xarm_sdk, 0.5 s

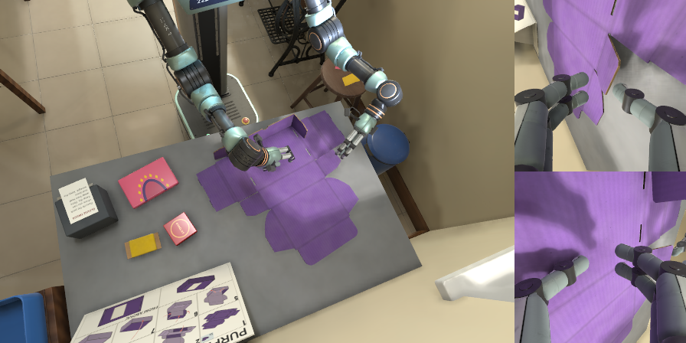R 605 -5 28, 5 64 -77, 2 77 64, 28, tips 0 -21 143, 12 24 146, -12 24 146. L 671 191 60, 33 -71 -62, -25 56 -79, 26, tips 0 23 146, 12 -21 147, -12 -21 147. Base. Camera 832 -322 895, -25 24 -94, 45 89 11
right.set_servo_cartesian([605.2, -5.2, 28.1, 140.1, 1.6, 177.2])
right.set_gripper_position(191)
right.move_thumb(0.0, -21.2, 143.0)
right.move_index(11.5, 24.2, 146.2)
right.move_middle(-11.5, 24.2, 146.2)
left.set_servo_cartesian([671.0, 190.5, 59.5, -128.0, 0.3, -155.2])
left.set_gripper_position(178)
left.move_thumb(0.0, 22.8, 145.8)
left.move_index(11.5, -20.7, 146.8)
left.move_middle(-11.5, -20.7, 146.8)
base.move(0.0, 0.0, 0.0)

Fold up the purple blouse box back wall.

right.set_servo_cartesian([599.5, -4.4, 7.2, 139.9, -0.1, 177.2])
right.set_gripper_position(434)
right.move_thumb(0.0, -57.2, 146.7)
right.move_index(11.5, 24.5, 146.3)
right.move_middle(-11.5, 24.5, 146.3)
left.set_servo_cartesian([674.1, 166.5, 38.5, -128.1, 0.3, -155.1])
left.set_gripper_position(182)
left.move_thumb(0.0, 23.4, 145.7)
left.move_index(11.5, -21.0, 146.9)
left.move_middle(-11.5, -21.0, 146.9)
base.move(0.0, -0.1, 0.0)
